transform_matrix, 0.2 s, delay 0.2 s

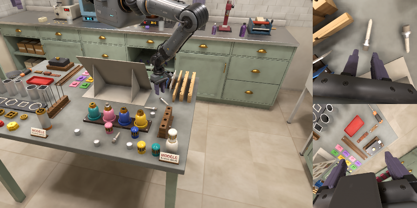R 425 -459 493, 0 0 -100, 0 -100 0, 94. L 3 369 59, 1 10 -100, 99 -12 -1, 32. Base. Camera 768 1131 751, -56 -58 -59, -72 69 0
right matrix: 1.000 0.000 0.001 0.425 0.000 -1.000 0.000 -0.459 0.001 0.000 -1.000 0.493; gripper: 0.094
left matrix: 0.122 0.993 0.007 0.003 0.988 -0.122 0.098 0.369 0.098 -0.005 -0.995 0.059; gripper: 0.032
base: 0.000 0.000 0.000

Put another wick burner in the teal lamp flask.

left matrix: 0.122 0.993 0.008 0.005 0.988 -0.122 0.097 0.370 0.098 -0.004 -0.995 0.041
